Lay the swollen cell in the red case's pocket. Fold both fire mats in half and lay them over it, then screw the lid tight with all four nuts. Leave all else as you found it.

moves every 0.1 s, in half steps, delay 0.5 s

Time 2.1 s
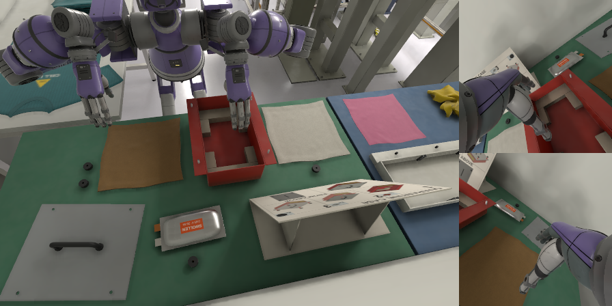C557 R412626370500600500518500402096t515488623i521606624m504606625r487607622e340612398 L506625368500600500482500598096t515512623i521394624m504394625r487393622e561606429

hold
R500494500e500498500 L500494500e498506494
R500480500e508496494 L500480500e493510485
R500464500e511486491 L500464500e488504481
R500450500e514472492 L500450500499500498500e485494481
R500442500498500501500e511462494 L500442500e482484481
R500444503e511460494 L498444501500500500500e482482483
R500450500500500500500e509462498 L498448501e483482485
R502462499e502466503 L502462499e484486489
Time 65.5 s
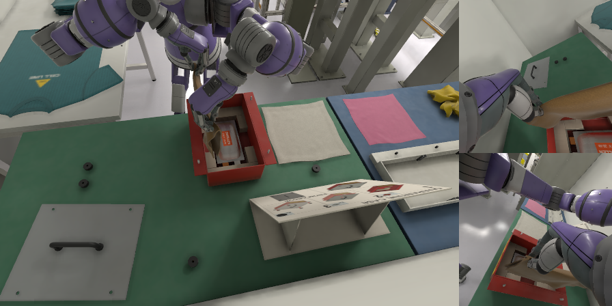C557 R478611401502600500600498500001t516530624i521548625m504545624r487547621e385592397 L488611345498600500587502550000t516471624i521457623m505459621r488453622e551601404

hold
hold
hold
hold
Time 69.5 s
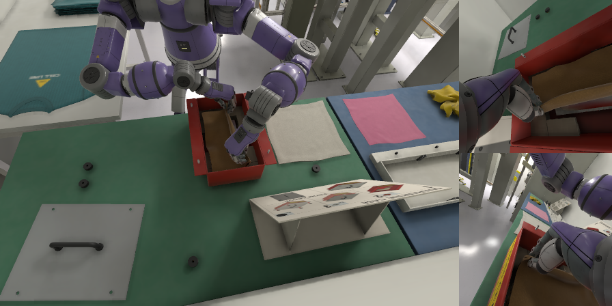C557 R504660406526596505597474499001t516531624i521549625m504546625r487547621e395628402 L514660350523597503584479550000t516471624i521457623m505460621r488453622e564614420

Lt505456478
hold
L500500500
hold
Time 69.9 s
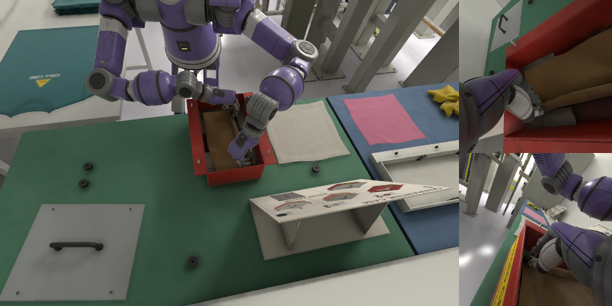C557 R508665407535594506594465499001t516532624i521549625m504546625r487547621e395636406 L518665351531595505582471550000t516471624i521457623m505460621r488453622e563615420

R500502500t505542479m501488492 Lt505457479i497520488
Rt503532486i498485492m500497496r500507501 Lt503467487i499509495m500496500r499493501
Rt500508497i500506499m499515500r499514501 Lt500490497i500485503m499484503r499483501
R499498498t499488501i500522500m500528502r499523501 L500498500t499509500i501473502m499468503r499476500
R497494500501498502500t499484501i499521500m501522500r500521500 L498494501498502501500t500515501i502474501m500472503r501483500
R496488498500498503500t499483501i499519499m501514499r501513499 L496488501500502503500i501482499r501491499
R494482499499500506500t500490500i500507500m500504499 L494482499499500506500t500506500i500493499r500495499
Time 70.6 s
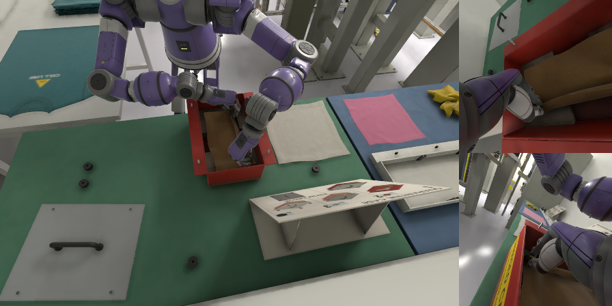C557 R509666407535593506593465499001t516532624i521549625m504546625r487547621e395637406 L518666351532595505581470550000t516471624i521457623m505460622r488453622e563616420

R492468499497500510500t500494500 L492468499499500511500i500499500r500496499
R490454497497500515500t500500501 L490454500497500515500t500499500
R489436499498500520500t500503500i500499500m500499500e515432468 L488436497496500518500r500499500
R486426498497500522500 L488426497497500522500
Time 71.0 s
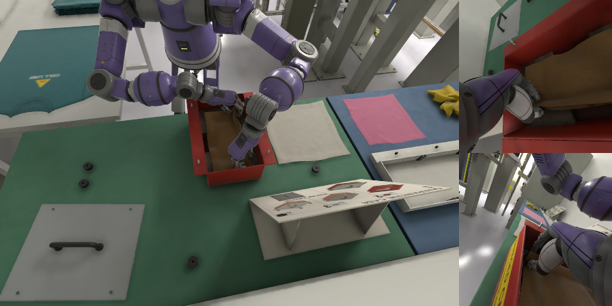C557 R508665407535594506594465499034t515523624i521571625m504573625r486572622e395635405 L518665351531595504582471549035t515479624i521429626m504428625r487429623e564615420

R477418493495502526500 L486416501497502525500
R467418487495502526500 L482418506497504525500
R452424477497506522500 L478424514497508522500
R434438467498510517500 L477440523496512518500
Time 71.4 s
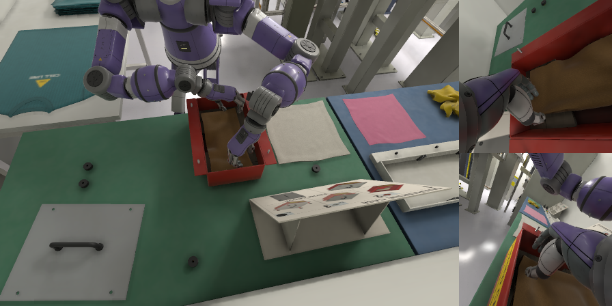C557 R506659406528596505596472499044t515516624i521575625m504575625r487575621e396631403 L516659351525597503584477550041t515481624i521426625m504426626r488425622e565614421

R413460453499516511500 L476460534499516511500
R403478444499520506500 L475478542501518507500e510490513
R396490431500524503500 L471490550502522503500e510492513
R396496424501526502500 L468496557501526502500
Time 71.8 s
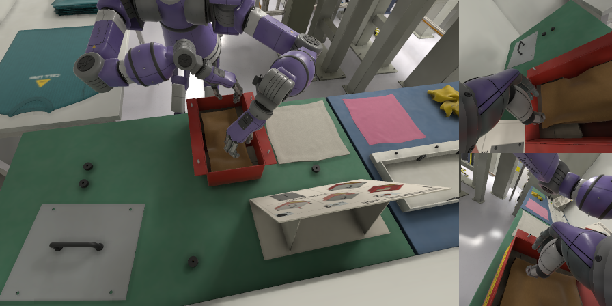C557 R501643405511599502599489499040t515519624i521575625m504574625r487575621e399614397 L512643351508600500587493549040t515481624i521426625m504426626r487425622e566610422

R403500414501528502500e420496531 L465500565500530500500
R418500404501532502500e446494524 L463500569500532500500
R442500393498534501500e474492512 L460502576502534499500
R466502387498536501500e502492499 L460502579503536500500
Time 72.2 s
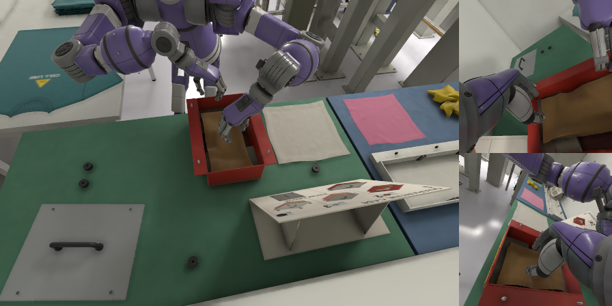C557 R482633394503600500599497486040t515519624i521575625m504574625r487575621e382606399 L506633359498600499593502538040t515481624i521426625m504426626r487425622e568608424

R494502388498536501500e531488484 L460500576503536500500
R514500391500534500500 L461500573501534502500
R528500405498528501500 L465500563500530500500
R531500423498524501500 L472500552500524500500
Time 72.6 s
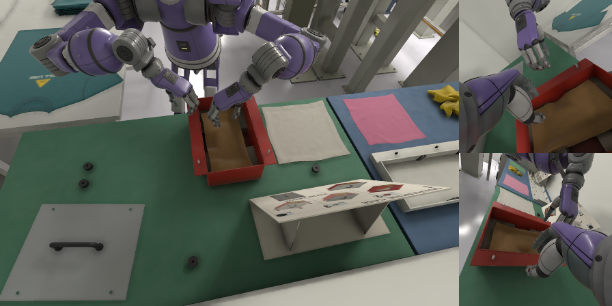C557 R463633376503600500594498465040t515519624i521575625m504574625r487575621e370605404 L498633372498600499599502517040t515481624i521426625m504426626r487425622e570608427

R528500445498518501500 L481500538501516502500
R521500466497510500500 L487502523503510500500
R513500485497504500500 L493500511
R506500495 L497500502500502500500
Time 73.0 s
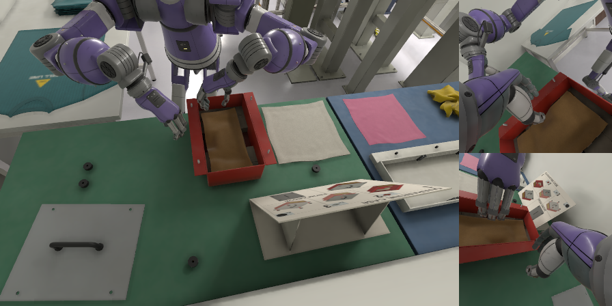C557 R462633353502600500583498444040t515519624i521575625m504574625r487575621e378603400 L490633388498600499600502492040t515481624i521426625m504426626r487425622e569608426

hold
hold
hold
B501503504
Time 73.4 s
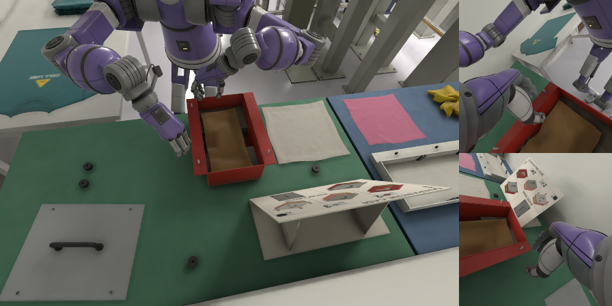C557 R466633343502600500576499435040t515519624i521575625m504574625r487575621e385602397 L487633395498600500598502481040t515481624i521426625m504426626r487425622e569609425

B501508512
B502514522
B503520530
B503524537
B504529544
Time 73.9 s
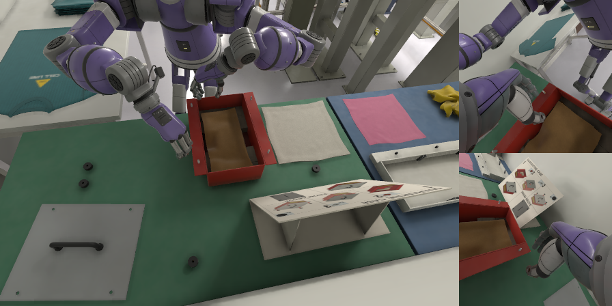C557 R467633342502600499576498435040t515519624i521575625m504574625r487575621e387602397 L486633395498600500598502481040t515481624i521426625m504426626r487425622e569609425

B504533550
B504535553
B504537556
B504538558
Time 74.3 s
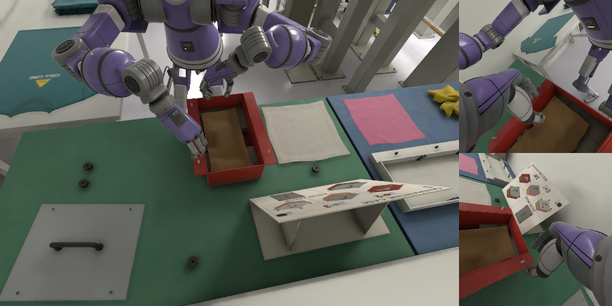C557 R479633342502600499579498439040t515519624i521575625m504574625r487575621e396602392 L496633396498600500599501486040t515481624i521426625m504426626r487425622e577609430

B504538558
B504537556
B505535553
B504531549
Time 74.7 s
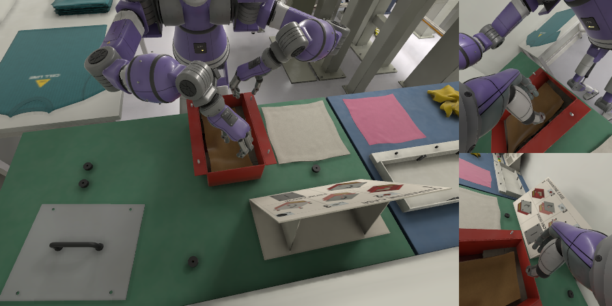C557 R512633344502600499587498451040t515519624i521575625m504574625r487575621e423602383 L522633400498600500600502500040t515481624i521426625m504426626r487425622e596609445

L500500500 B503527542
B503523535
B503519528
B502513520
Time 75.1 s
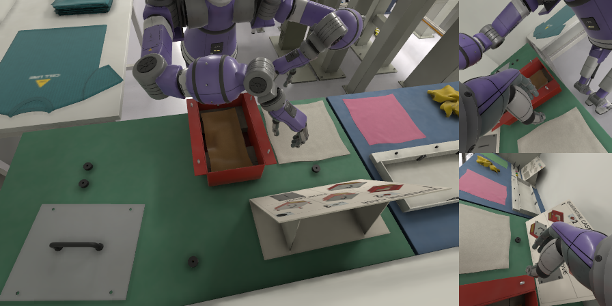C557 R551633353502600500594498466040t515519624i521575625m504574625r487575621e456602376 L551633410498600499599502516040t515481624i521426625m504426626r487425622e617609466

B501506510
hold
hold
hold
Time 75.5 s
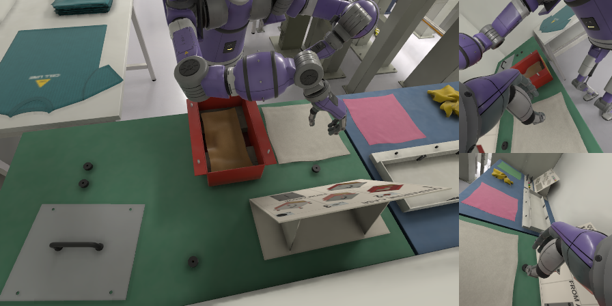C557 R579633364502600500598498478040t515519624i521575625m504574625r487575621e482602375 L571633420499600499596502529040t515481624i521426625m504426626r487425622e630609485

hold
hold
R500500500
hold
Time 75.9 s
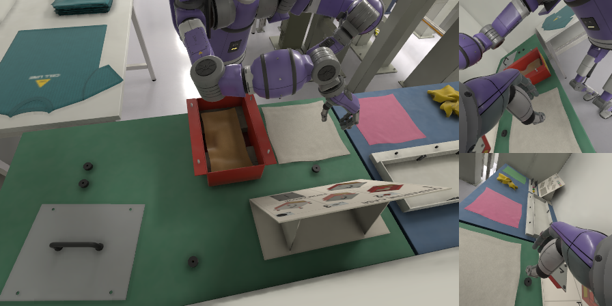C557 R587633368502600500598498482040t515519624i521575625m504574625r487575621e490602375 L577633424498600499595502532040t515481624i521426625m504426626r487425622e633609491

hold
R500512500t500497500i500503500m500504500r500504500 L500512500t500503500i500497500m500498500r500498500
R500526500t500491500i500509500m500509500r500509500 L500526500t500508500i500492500m500492500r500492500
R500546500t500486500i500514500m500514500r500514500 L502546499t500513500i500487500m500487500r500487500
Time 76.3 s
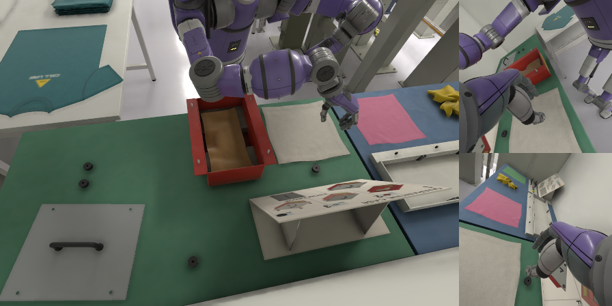C557 R587633368502600500598498482040t515519624i521575625m504574625r487575621e489602375 L577633424499600499595502532040t515481624i521426625m504426626r487425622e633609490

R500562500500502500500 L502562499t500512500i500488500m500488500r500488500
R500580500 L502580499i500493500
R499592498 L502592499
R502586499 L502586499500500500500
R500574500e498532507 L500574500
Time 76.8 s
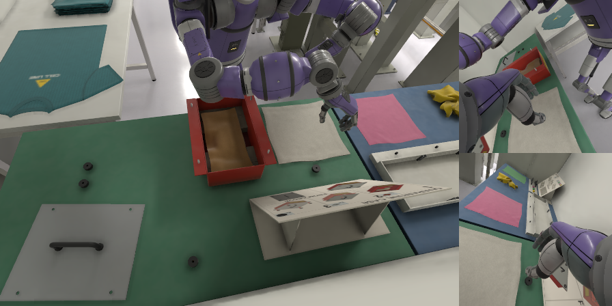C557 R587637368502600500598498482053t515513624i521581626m504581625r487581621e489605375 L577637424499600499595502532051t515486625i521420625m504420626r487419622e633611492

R500554500 L500554500
R499536498 L500534500
R500518500 L500516500
hold
